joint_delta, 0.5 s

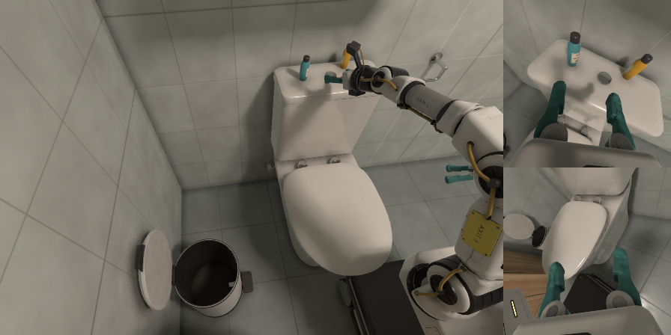R joints 2 9 -5 145 -87 -48 -122, 381 -73 652, 40 70 -59, 65 -68 -35, 72. L joints 8 16 0 89 -18 16 -159, 640 279 877, 84 21 -50, 24 -97 1, 60. Torso joints 324. Camera 13 636 1357, 57 -8 -82, -14 -99 0

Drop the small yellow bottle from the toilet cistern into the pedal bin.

R500501500500501500498500 L567623711321419551474500
